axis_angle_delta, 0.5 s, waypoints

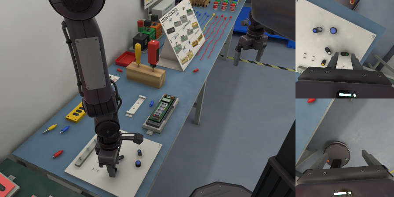R 403 -186 935, 0 0 -100, 0 -100 0, 110. L 136 504 816, 0 0 -100, -89 45 0, 41. Base. Camera -353 550 1493, 74 -25 -63, -33 -94 -1

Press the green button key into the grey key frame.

right position: -0.1 0.0 0.0; rotation: 0.95 -0.20 -0.25 0.1
left position: 0.0 0.0 -1.5; rotation: 0.65 -0.76 -0.02 0.1
base: 0.0 0.0 0.0
